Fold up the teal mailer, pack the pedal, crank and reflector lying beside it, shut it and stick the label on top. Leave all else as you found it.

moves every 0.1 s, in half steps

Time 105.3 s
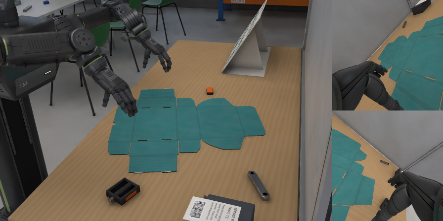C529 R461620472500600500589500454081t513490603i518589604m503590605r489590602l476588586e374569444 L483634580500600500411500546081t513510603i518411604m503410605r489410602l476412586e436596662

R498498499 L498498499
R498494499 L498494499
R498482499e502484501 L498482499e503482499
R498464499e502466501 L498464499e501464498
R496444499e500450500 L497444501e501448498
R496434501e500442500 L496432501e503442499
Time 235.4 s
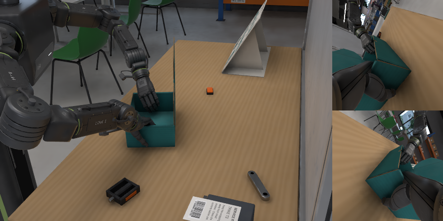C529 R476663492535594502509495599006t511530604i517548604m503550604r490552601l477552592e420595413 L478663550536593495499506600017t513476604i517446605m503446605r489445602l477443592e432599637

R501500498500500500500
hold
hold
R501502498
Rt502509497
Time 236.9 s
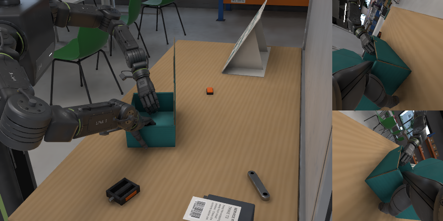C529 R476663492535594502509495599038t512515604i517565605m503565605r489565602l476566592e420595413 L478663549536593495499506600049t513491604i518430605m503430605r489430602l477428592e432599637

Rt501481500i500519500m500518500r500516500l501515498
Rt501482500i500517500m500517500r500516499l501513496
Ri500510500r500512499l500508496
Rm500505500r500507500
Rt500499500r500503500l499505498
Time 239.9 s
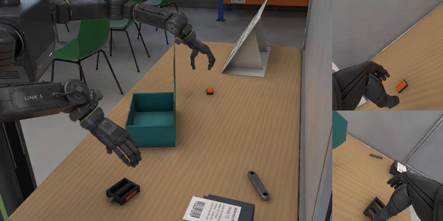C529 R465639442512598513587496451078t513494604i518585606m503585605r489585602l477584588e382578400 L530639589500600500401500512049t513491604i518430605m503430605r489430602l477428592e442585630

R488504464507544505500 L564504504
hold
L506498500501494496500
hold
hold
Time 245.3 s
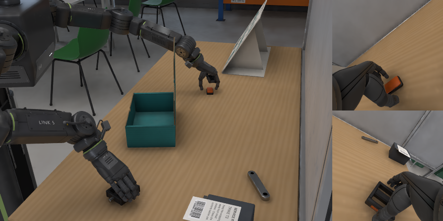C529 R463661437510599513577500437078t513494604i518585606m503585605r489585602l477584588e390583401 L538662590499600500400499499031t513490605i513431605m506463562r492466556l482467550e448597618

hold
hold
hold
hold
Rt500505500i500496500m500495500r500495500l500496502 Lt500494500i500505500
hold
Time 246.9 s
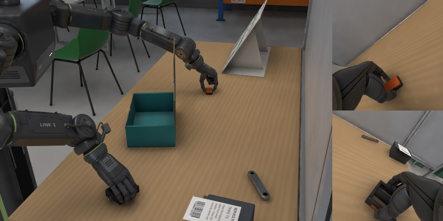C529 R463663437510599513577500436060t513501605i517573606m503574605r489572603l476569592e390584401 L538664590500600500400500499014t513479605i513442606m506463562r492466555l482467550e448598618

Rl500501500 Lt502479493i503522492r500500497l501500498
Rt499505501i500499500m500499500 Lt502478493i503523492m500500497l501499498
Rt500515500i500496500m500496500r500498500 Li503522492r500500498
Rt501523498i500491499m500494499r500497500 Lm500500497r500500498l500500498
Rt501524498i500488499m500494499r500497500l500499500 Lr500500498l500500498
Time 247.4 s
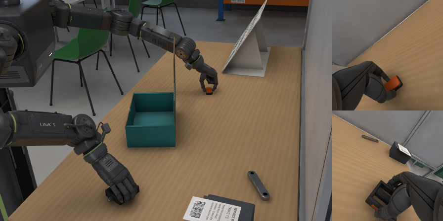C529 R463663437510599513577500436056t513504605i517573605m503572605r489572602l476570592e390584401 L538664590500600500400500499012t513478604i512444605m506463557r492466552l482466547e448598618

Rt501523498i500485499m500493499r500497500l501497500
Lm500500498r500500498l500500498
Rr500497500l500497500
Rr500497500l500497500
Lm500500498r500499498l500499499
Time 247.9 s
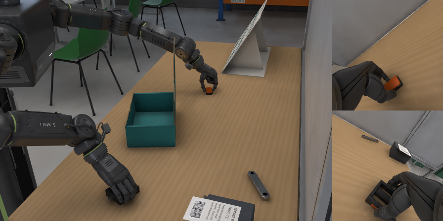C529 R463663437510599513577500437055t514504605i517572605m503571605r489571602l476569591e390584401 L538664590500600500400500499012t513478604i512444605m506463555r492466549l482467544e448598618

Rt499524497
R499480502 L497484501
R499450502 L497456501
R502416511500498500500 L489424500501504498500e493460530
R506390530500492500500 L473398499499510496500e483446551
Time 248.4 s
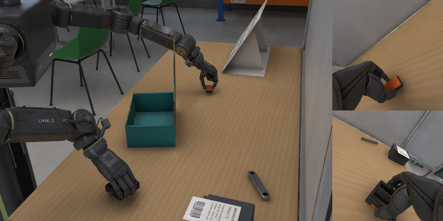C529 R463658437510599513577500436055t514504605i517572605m503571605r489570602l477568591e388582401 L538660590500600500400500500012t513478604i512444605m506463553r492465547l482466543e447595620

R512386560500484500500 L444392495500520494500
R520396590500476500500 L414400490499532491500
R526412614500470500500e567508508 L392414488499542491500
R531422626500466500500t498524497r501497500l501499501e591508514 L377426487498548489500
R533432631500464500500 L369434486498552489500
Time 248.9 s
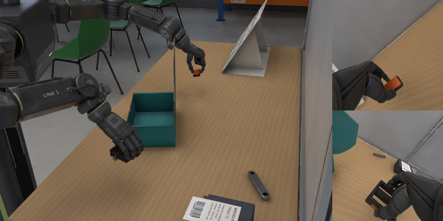C529 R467639453508599515586501449055t514504605i517572605m503571605r489570602l477569591e395581402 L523641588506600500402506520012t513478604i512444605m506463553r492465547l482466543e437586636

R533442636500464500500t498524497l501497500 L365436485498554489500
R534460640501462498500l500498500 L365436485498554489500
R534478645501462498500e632498557 L365438485500554489500
R534498646501462498500e635482568 L366438483498554489500
R534514646500462500500e634468581 L366438483498554489500
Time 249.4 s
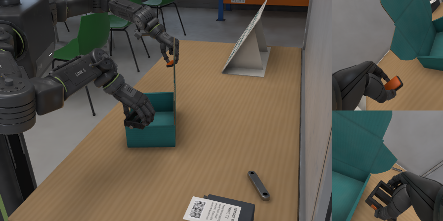C529 R474632481504599517596500472055t513504605i517571606m503571605r490570602l477569592e419582411 L497629585515599496416514552012t513478604i512444605m506463553r492465547l482466543e418582651

R535524643500462500500e623480590 L366438483498554489500
R535528643500460500500e611492594 L366438483498554489500
R527524618501466498500e584506584 L388446487499546491500
R516516578e552508555 L425466490
Re523508525
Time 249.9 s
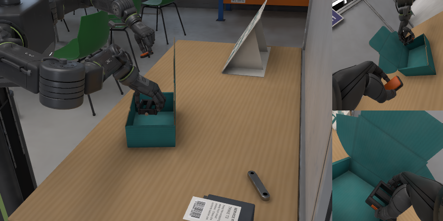C529 R480636506500599516600500495055t513504605i517571606m503571605r490570602l477569592e439580427 L475618582520597490438520576012t513478604i512444605m506463553r492465547l482466543e401578657

L485494495
L495496496t501478492m500499500r500499499l500499499
hold
hold
hold
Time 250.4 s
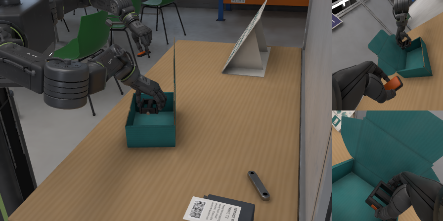C529 R481637508501599517600500496055t513504605i517571606m503571605r490570602l477569592e440581428 L473617581520598489440520577012t512477604i512444605m506462553r492464547l481465542e400578658

hold
R499500497
hold
hold
R499498497t500524498r500497500l500497500
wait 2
R498526499
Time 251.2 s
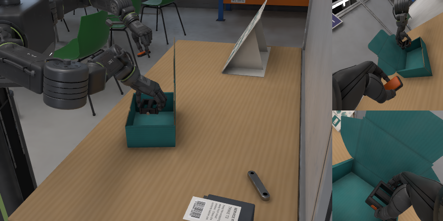C529 R481637508501599517600500496055t513504605i517571606m503571605r490570602l476569591e440581428 L473617581519598489440520577012t512477604i512444605m506462553r492464547l481465542e400578658

R499556502
R499582502502500501500e504544512
R499590502e504544512
R498586499
R496576499
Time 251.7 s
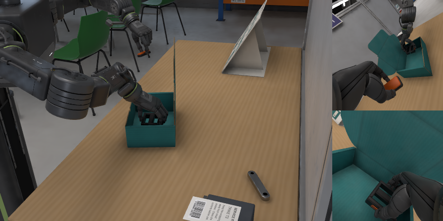C529 R481652508500598518600501496055t513504605i517571606m503571605r490570602l476569591e441588429 L473617581519598489440520577012t512477604i512444605m506462553r492464547l481465542e400578658

R496564499
R496552499
R496542499
R498532499
R498520499
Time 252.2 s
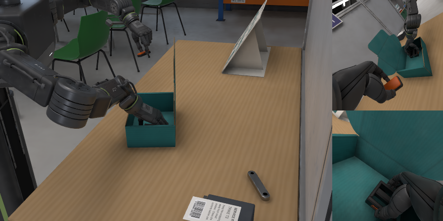C529 R481661508500598518600500496055t513504605i517571606m503571605r490570602l476569591e440594431 L473617581519598489440520577012t512477604i512444605m506462553r492464547l481465542e400578658

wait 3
Rt500519499i500490499m501496500r500498500l500499500
Rt500506500i500497500m500499500r500499500
Rt500499500i500501500m500501500r500501500l500501500
Rt500499500i500501500m500501500r500502500l500501500
Rt500499500i500502500m500502500r500502500l500502500
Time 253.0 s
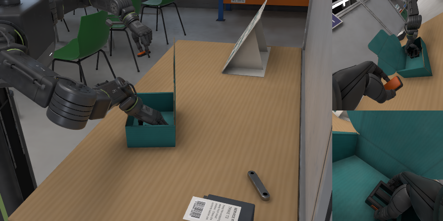C529 R481663508500598518600500496058t513502604i517572605m503572605r490571602l477569591e440595431 L473617581519598489440520577012t512477604i512444605m506462553r492464547l481465542e400578658

Rt500498500i500502500m500503500r500503500l500503500
Rt500496500i500504500m500504500r500504500
Rt500498500i500504500m500505500r500505500l500504500
Rt499501500r500505500l500505499
Ri500502500l501505499
hold
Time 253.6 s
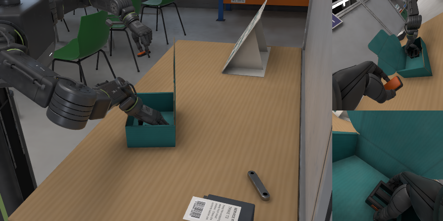C529 R481663508500598518600500496066t513500604i517578606m503578605r489578602l477577591e440595431 L473617581519598489440520577012t512477604i512444605m506462553r492464547l481465542e400578658

Rl500501500
Rl500501500
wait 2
R499476497 L498510471501510503500
R499450497e503468492 L498522446505518504500
R499412497e502450488 L498532423508526507500
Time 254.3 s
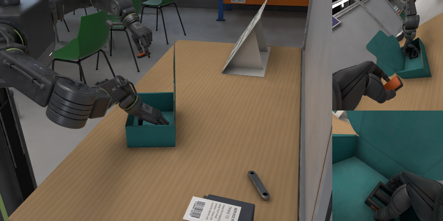C529 R481661508500598518600500496066t513500604i517578606m503578605r489579602l477579590e440594430 L473618580519598489441520578012t512477604i512444605m506462553r492464547l481465542e403578657

R499388496500498500500e500434483 L499534415508528507500
R495370485499492497500e488422470 L499534410508530507500
R490364469496482494500e468422454 L499534410508530507500e596508452
R481378436493466489500e430430423 L498534412508530507500
R473398405489452483500e387446401 L498534412508530507500
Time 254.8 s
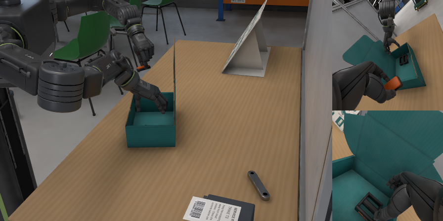C529 R480637504502599516600498504066t513500604i517578606m503578605r489579602l477579590e436580423 L473626562511599492458512590012t512477604i512444605m506462553r492464547l481465542e421580649

R465420381489440479500e349462389 L499534410508530507500
R461436367487432476500e323478395 L497536409508530507500
R459444362486428474500 L499536410508528507500
R460448360486426474500 L498536412508528507500
R460450360487428472500 L498536412508528507500
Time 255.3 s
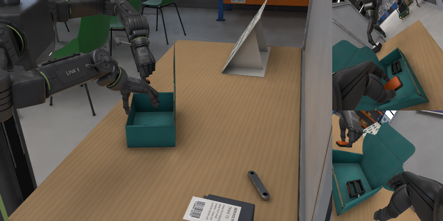C529 R475625482509599510590487542066t513500604i517578606m503578605r489579602l477579590e404575404 L474632546505600496475505597012t512477604i512444605m506462553r492464547l481465542e437583636

R464450365489432472500 L499534416508528507500
R474462401493450478500 L499524440507520505500
R486476444497470486500 L498514465503512503500
R493488478 L498504489
hold
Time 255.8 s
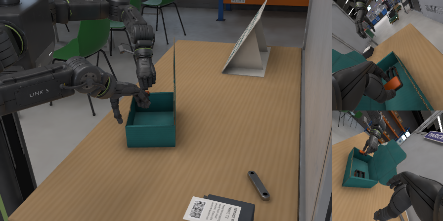C529 R470618461520597510566479572066t513500604i517578606m503578605r489579602l477579590e384578400 L474638533500600500489500599012t512477604i512444605m506462553r492464547l481465542e446585625

hold
hold
L495528502
L494558504t503479493
L493584506
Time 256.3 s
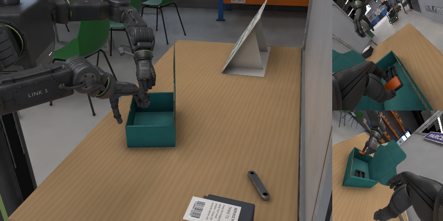C529 R470617461520597510565479573066t513500604i517578606m503578605r489579602l477579590e383578400 L473641533500600500490500599012t512477604i512444605m506462553r492464547l481465542e446587625

L496590505
L497586503
L497578503e500532489
L497566501e499528491
L497554501e498524493
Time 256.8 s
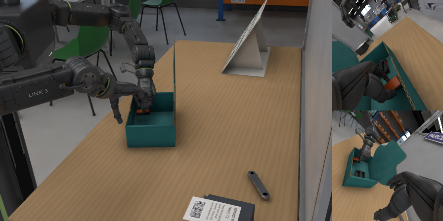C529 R470617461520597510565479573066t513500604i517578606m503578605r489579602l477579590e383578400 L473658534500600500490500599012t513477604i512444605m506462553r492464547l481465542e445595623

L497542501e498520493
L497532501
L499520502
hold
hold
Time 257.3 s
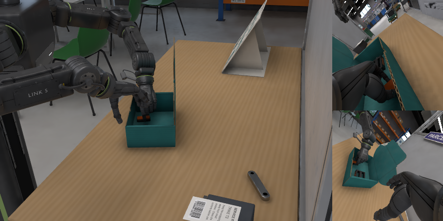C529 R469617461520597510565479573066t513500604i517578606m503578605r489579602l477579590e383578400 L473663534500600500490500599012t513477604i512444605m506462553r492464547l481465542e445597622

hold
Lt501484495i503516495
Lt500494499i501506499
Lt500501500i500499500
R499498502 Lt500501500
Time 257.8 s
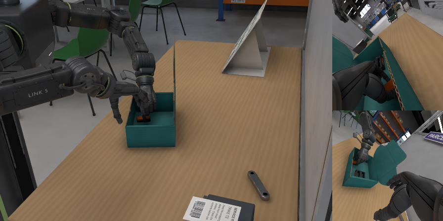C529 R470617461520597510565479573066t513500604i517578606m503578605r489579602l477579590e384578400 L473664534500600500490500599015t513479604i512442605m506462553r492464547l481465542e445597622

Lt500502500i500499500
Lt500502500i500499500
Lt500505500i500495500m500500501r500501501l500501501
Lt500508500i500491500m500501504r500501503l501502502
L497500501t500505500i500491500m500502506r500501506l500501503
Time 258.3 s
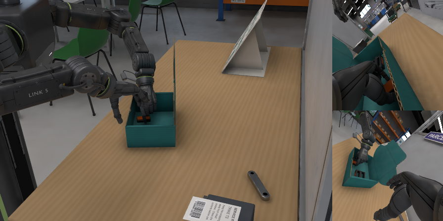C529 R470617461520597510565479573066t513500604i517578606m503578605r489579602l477579590e384578400 L473664534500600500490500599024t513486604i513436605m506463556r492466549l482466544e445598622

Li500493500m500501506l501502504
Li500495500m499500505r500501503l500501504
Li500497500r500501502
Lr500500502l500500502
Lt500498500i500501500m500500501r500500502l501500502
Lt501489498i501511499m500500499r500499501l501500501
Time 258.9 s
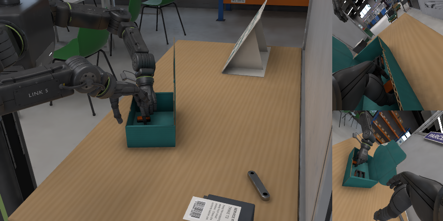C529 R470617461520597510565479573066t513500604i517578606m503578605r489579602l477579590e384578400 L473664534500600500489500599027t513487604i512431605m505463562r492466554l482467549e445598622

Lt501481496i502519497m500500497r500500498l500499498
Lt501479495i502523495l500500498
Lt499509502i499494501m500500502r500500501l500500501
L497496501t499512502i499492501m500500502
L499478502t499513501i499491501
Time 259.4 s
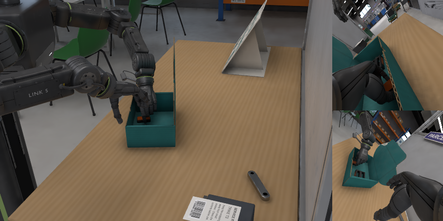C529 R470617461520597510565479573066t513500604i517578606m503578605r489579602l477579590e383578400 L473664534500600500490500599020t513483604i513437605m505463561r492466555l482467549e445598622

L499454502t500507500m500500501
L499424502t501500500i500501500
L497400503t500498500
L493382508t500497500
L489376519e493434531
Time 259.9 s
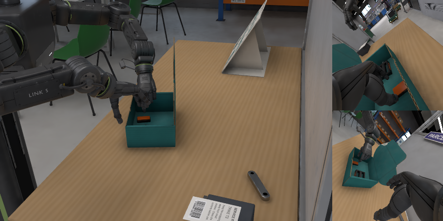C529 R470617461520597510565479573066t513500604i517578606m503578605r489579602l477579590e383578400 L473650534500600500489500599026t513487605i512434605m505464562r492466555l482467550e445591625

L478390547t500499500e472444554
L466410577e450452571
L454440602e424470591
L449462611e414478590
L460482587
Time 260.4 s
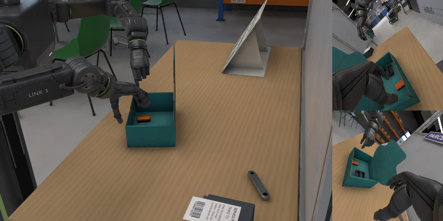C529 R470617461520597510565479573066t513500604i517578606m503578605r489579602l477579590e383578400 L468634545501600500489500599025t513486605i512435605m505464562r492466555l482467550e435583638

hold
hold
hold
L497498501500500500500
hold
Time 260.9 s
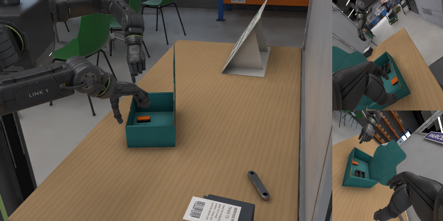C529 R470617461520597510565479573066t513500604i517578606m503578605r489579602l477579590e384578400 L464632554500600500489500599025t513486605i512435605m505464562r492466555l482467550e430582643

hold
B501500500
L497500501 B508497500
B521493500
B533489500
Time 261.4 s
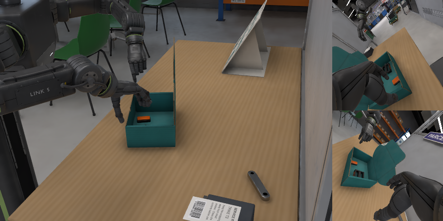C529 R472617460521597510565479573066t513500604i517578606m503578605r489579602l477579590e387578399 L466632553501600500489501599025t513486605i512435605m505464562r492466555l482467550e433582642

B538487500
B532488501
B519493501
hold
hold
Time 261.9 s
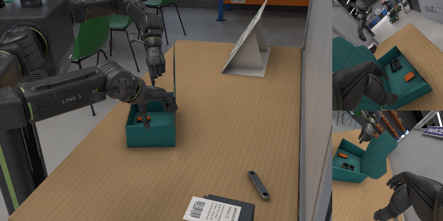C529 R487618455520598510565479573066t513500604i517578606m503578605r489579602l477579590e400578395 L481633548500600500489500599025t513486605i512435605m505464562r492466555l482467550e446582638

hold
hold
hold
hold
hold
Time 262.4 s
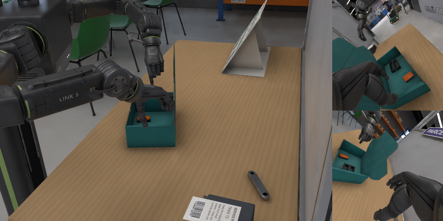C529 R487618455520598510565479573066t513500604i517578606m503578605r489579602l477579590e400578395 L480633548500600500489500599025t513486605i512435605m505464562r492466555l482467550e446582637

hold
hold
hold
R507502498500502500500m500499500l499499500
R544512491499512504500t500505500i500495500m500495500r500495500l500495501
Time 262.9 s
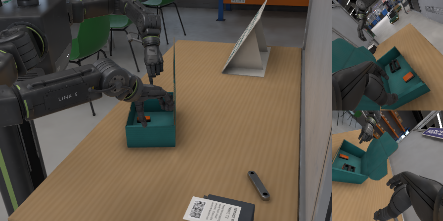C529 R486617455520597510565479573066t513500604i517578606m503578605r489579602l477578591e400578395 L480632548500600500489500599025t513486605i512435605m505464562r492466555l482467550e446582637

R585526482499524508500i500490500r500490500l500495501
R622538474498534512500t500505500i500496500m500495500r500496500l499496500
R641544471498538512500t500505500i500496500m500495500r500496500l499499499
R645546470498540512500t500505500i500497500m500495500r500497500l499501499
R646546468498540512500t500502500i500499500m500499500l499502498e628486545
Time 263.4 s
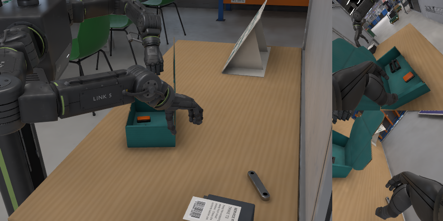C529 R508624451514599506580485559050t513508605i517570606m503570605r489570602l478568593e419576398 L480632548500600500489500599025t513486605i512435605m505464562r492466555l482467550e446582637

R645546470498542512500t500509500i500496500m500498500e630494552
R648544469496542511500t500502500i500499500m500499500e630496564
R648546469496542511500t501510499i500494499m500496499e630508575
R646550468496540511500t500497500i500501500m500499500e629518590
R641560469496538511500m500501500e626532604
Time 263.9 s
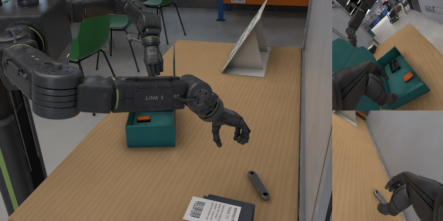C529 R536634444505600502593495535039t513515604i517566605m503567605r489569602l477571591e444576410 L480632548500600500489500599025t513486605i512435605m505464562r492466555l482467550e446582638

R629572473497536509500e618544615
R594586481496528505500m500501500
R557592489497518501500
R524572494
R508542496
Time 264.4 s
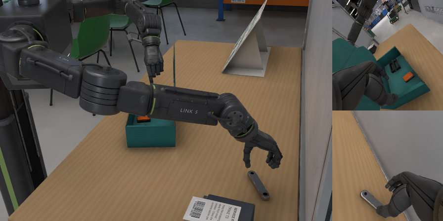C529 R554650441499600501598501519046t513510605i517568606m503569605r489569602l477571591e460585427 L480632549500600500489500599025t513486605i512435605m505464562r492466555l482467550e446581638

hold
hold
hold
hold
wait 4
R495498502
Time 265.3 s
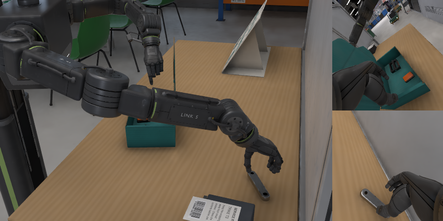C529 R554652440500600500598500519046t513510605i517568606m503569605r489569602l477571591e460587428 L480632549500600500489500599025t513486605i512435605m505464562r492466555l482467550e446581638

hold
hold
R497496501
hold
hold
R496512499
